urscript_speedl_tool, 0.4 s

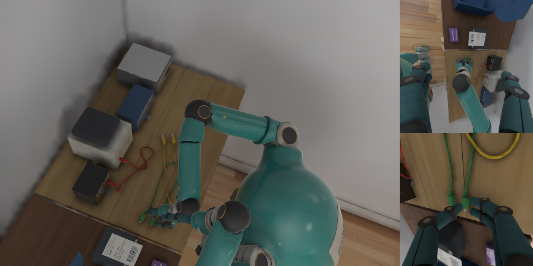R -7 1357 433, -40 91 11, 85 41 -32, 11, tips 0 -15 145, 12 13 146, -12 13 146. L 81 1035 303, -36 92 13, -87 -38 31, 126, tips 0 75 145, 12 -74 147, -12 -74 147. Base. Camera 2221, 9 86 51, 99 -11 0

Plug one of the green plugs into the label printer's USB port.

speedl(in_tool([-0.004, 0.008, 0.044, 0.00, -0.02, -0.04]), a=5) # right
rq_move(222) # right
set_thumb([0.000, -0.008, 0.003]) # right
set_index([0.000, 0.011, 0.004]) # right
set_middle([0.000, 0.010, 0.004]) # right
speedl(in_tool([0.000, 0.000, 0.000, 0.00, 0.00, 0.00]), a=5) # left
rq_move(0) # left
set_thumb([0.000, 0.000, 0.000]) # left
set_index([0.000, 0.000, 0.000]) # left
set_middle([0.000, 0.000, 0.000]) # left
set_base([0.000, 0.000, 0.000])
